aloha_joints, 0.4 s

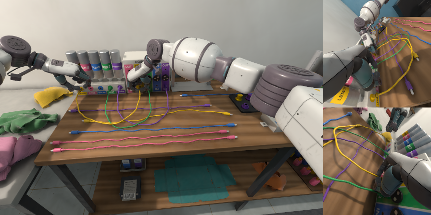R joints 120 20 -84 65 96 -57 -46, 938 52 833, 23 -7 -97, 13 99 -4, 0, tips 25 48 133, 28 67 134, 9 56 78. L joints 118 53 -79 71 129 -64 -81, 890 312 892, 27 -21 -94, -7 97 -24, 5, tips 24 -41 134, 26 -76 136, 8 -55 93. Torso joints 287. Base. Head -5 38. Camera 261 -7 1249, 78 -6 -62, -8 -100 0
[2.061, 0.923, -1.379, 1.238, 2.260, -1.117, -1.421, 0.04, 0.024, -0.041, 0.134, 0.026, -0.076, 0.136, 0.008, -0.055, 0.093, 2.093, 0.340, -1.460, 1.138, 1.684, -0.999, -0.802, 0.00, 0.025, 0.048, 0.133, 0.028, 0.067, 0.134, 0.009, 0.056, 0.078, 0.287, 0.000, 0.000, 0.000, -0.080, 0.666]

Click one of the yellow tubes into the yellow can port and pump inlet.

[2.060, 0.919, -1.379, 1.231, 2.261, -1.119, -1.423, 0.04, 0.024, -0.041, 0.134, 0.026, -0.076, 0.136, 0.008, -0.055, 0.093, 2.099, 0.310, -1.462, 1.081, 1.674, -1.018, -0.873, 0.00, 0.027, 0.066, 0.123, 0.031, 0.050, 0.124, 0.009, 0.057, 0.078, 0.287, 0.000, 0.000, 0.000, -0.079, 0.666]
